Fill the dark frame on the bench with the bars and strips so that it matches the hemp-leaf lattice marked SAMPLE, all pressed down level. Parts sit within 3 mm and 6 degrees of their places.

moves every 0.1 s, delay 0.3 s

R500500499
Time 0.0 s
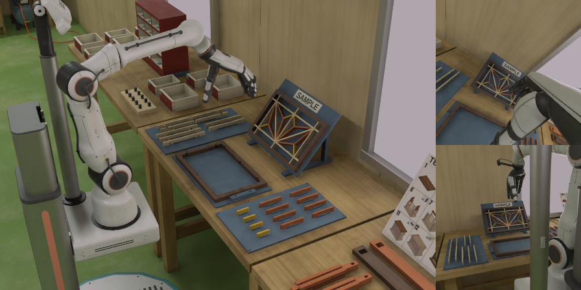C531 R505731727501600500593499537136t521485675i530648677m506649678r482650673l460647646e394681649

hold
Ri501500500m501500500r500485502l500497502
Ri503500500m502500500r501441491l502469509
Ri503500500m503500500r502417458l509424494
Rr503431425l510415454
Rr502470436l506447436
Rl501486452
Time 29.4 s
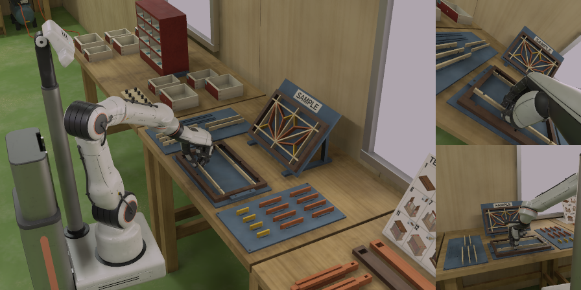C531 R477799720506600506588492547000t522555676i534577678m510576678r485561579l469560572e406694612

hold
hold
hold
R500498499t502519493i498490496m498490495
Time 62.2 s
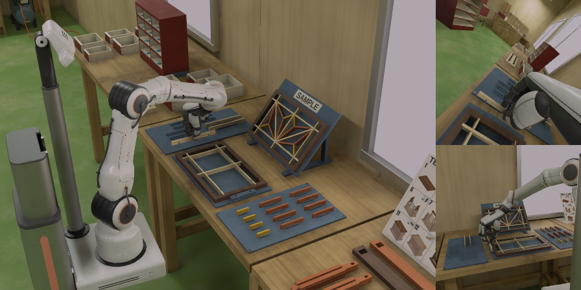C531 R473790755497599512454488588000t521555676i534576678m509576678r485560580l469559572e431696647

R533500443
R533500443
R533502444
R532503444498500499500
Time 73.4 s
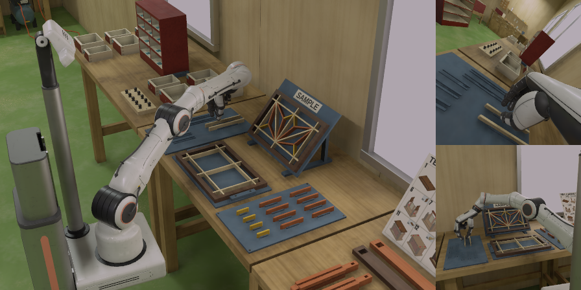C531 R494794810496599510454489588012t521550677i534583679m509583678r486557594l470555585e458738691

R500508498
R500506498
R499502499
R499500499
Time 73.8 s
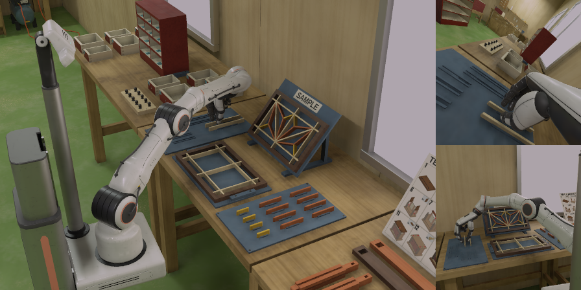C531 R494800810496599510454489588012t521550677i534583679m509583678r486557594l470555585e458738691

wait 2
Rt500504500i500495500m500497500
Rt500506500i500493500m500495500
Rt500506500i500492499m500494500
Rt500506500i499494499m500494500
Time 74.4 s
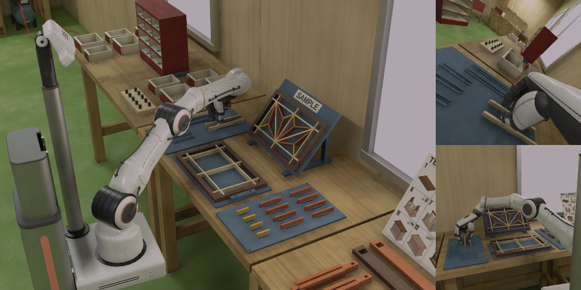C531 R494801810496599510454489588012t521550677i534583679m509583678r486557594l470555585e458737691

Rt500503499i499497499m500499499
Rt501514495i498492497m500495496r500501498l500500498
Rt503525490i497487495m499489494r500500496l501500496
Rt504533486i496483493m499485492r500500496l501501496
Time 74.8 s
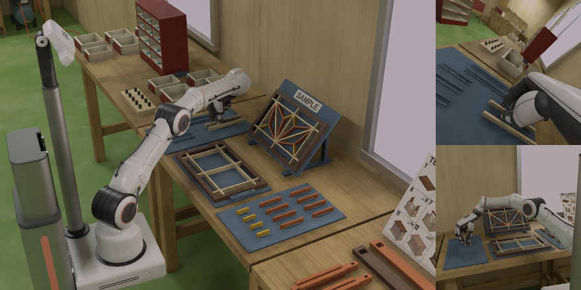C531 R494801810496599510454489588003t521553678i535578679m509578679r486557594l470555585e458737691

Rr500500496l501501496
Rt503530487r500500496l501501496
Rr500500496
R499497498r500501496l500501497
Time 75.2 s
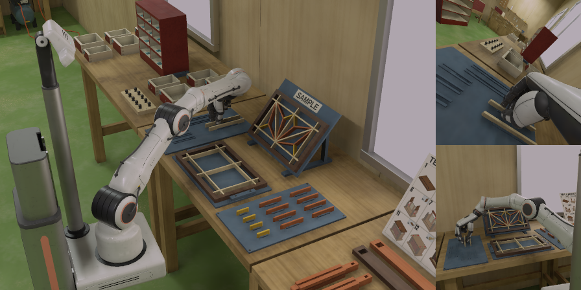C531 R494801810496599510454489588000t521556677i534577679m509578678r486557590l470556581e458737691

R499495498r500501496l500501497
R500489499
R500482497500499500500r499501496l500501497
R499479487500496500500
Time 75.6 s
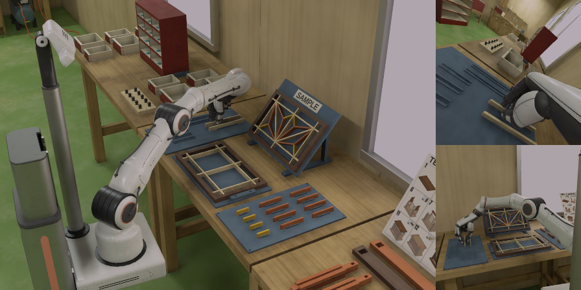C531 R494801810496599510455489588000t521556676i534577679m509578678r486557585l470557577e458737691

R497479474500493500500
R496483457500489500500r500502499l500501499
R496488444500486500500
R496493438500484500500
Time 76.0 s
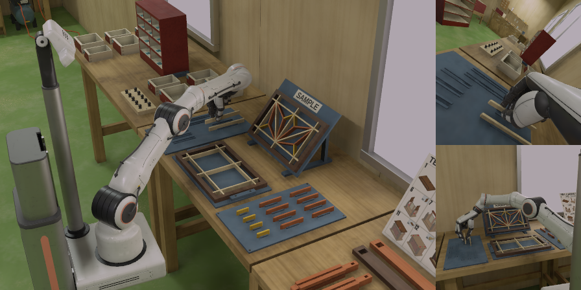C531 R494795808496599510452489587000t521556676i534577679m509578678r486558581l469558573e458736690

R495496438500484500500t504530488r499502499
R495498437499483500500
R495499438498483500500
R495500438498483501500
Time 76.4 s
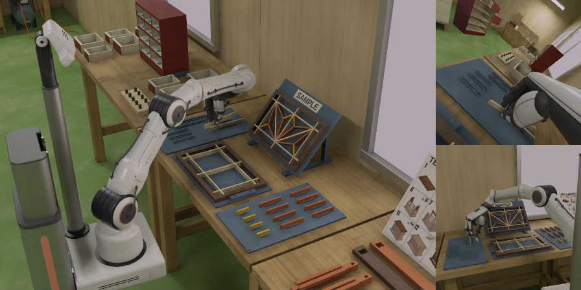C531 R492790790495599511439489578000t521556676i534577679m509578678r486560580l469559572e455721678

R496500437498483501500
R496501437498483501500
R495502439497484501500
R496504449497486501500
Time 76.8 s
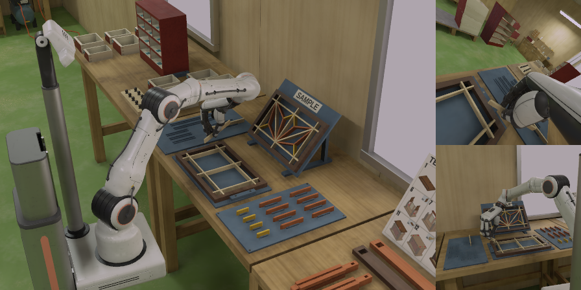C531 R490790760495599512420489558000t521556676i534577679m509578678r485561579l469559572e452710665

R497505461497489501500
R498505472497492501500
R498505481498495501500
R499505488498497500500
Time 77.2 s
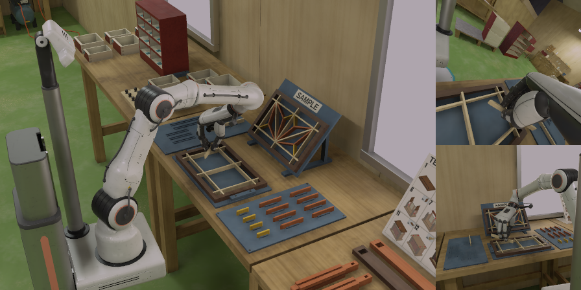C531 R488791735493599511408490539000t521556676i534577679m509578678r485561579l469559572e448705656

R499504494
R499502498
R499501499499499501500
hold
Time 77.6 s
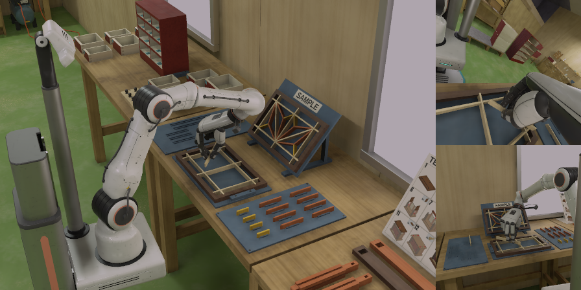C531 R488793726492599509406490531000t521556676i534577679m509578678r485561579l469559572e448704654

hold
hold
hold
hold
